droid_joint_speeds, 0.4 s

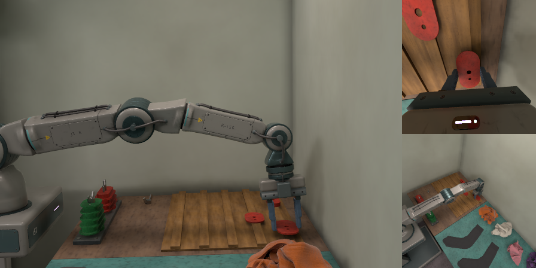R joints 5 75 12 30 -17 70 93, 804 -48 36, 9 -9 -99, 100 0 9, 51. Torso joints 498. Base. Camera 605 -1321 478, -1 99 -16, 100 0 -3

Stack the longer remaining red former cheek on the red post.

[-0.01, -0.69, 0.00, 1.16, 0.00, -0.43, 0.26, 0.62, 0.001, 0.000, 0.000, 0.000]
